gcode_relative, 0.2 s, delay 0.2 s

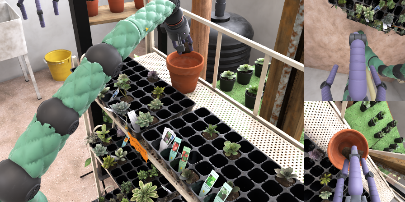R 729 -528 639, 44 -21 -87, 59 -67 46, 39. L 489 -84 824, 0 0 -100, 0 -100 0, 102. Camera -423 -633 1227, 79 17 -59, 19 -98 -2

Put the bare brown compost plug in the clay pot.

T1 G91 G1 X5.3 Y-2.7 Z-24.0 A0.0 B0.0 C0.0 S33.9
T2 G91 G1 X0.0 Y-0.1 Z0.0
